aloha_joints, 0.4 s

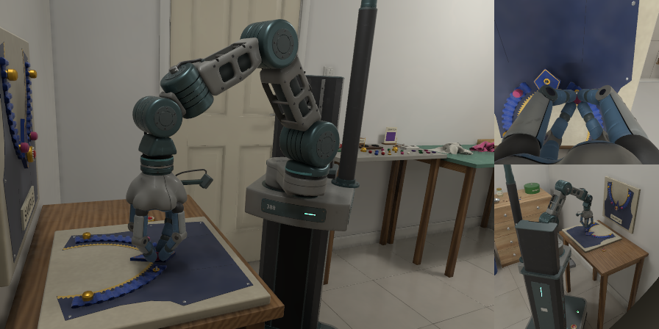R joints -27 60 28 100 0 52 -32, 545 -143 71, 0 0 -100, 100 -2 0, 11, tips 0 -14 157, 15 0 158, 0 16 157, -15 0 158. Torso joints 556. Base. Camera 1093 221 400, -92 -32 -22, -34 94 6
[-0.479, 1.054, 0.494, 1.745, 0.003, 0.906, -0.557, 0.07, 0.000, -0.014, 0.157, 0.015, 0.000, 0.158, 0.000, 0.016, 0.157, -0.015, 0.000, 0.158, 0.556, 0.000, 0.000, 0.000]

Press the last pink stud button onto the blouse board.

[-0.479, 1.054, 0.548, 1.766, 0.003, 0.829, -0.556, 0.00, 0.000, -0.011, 0.155, 0.007, 0.001, 0.154, 0.000, 0.007, 0.154, -0.006, 0.001, 0.154, 0.556, 0.000, 0.000, 0.000]
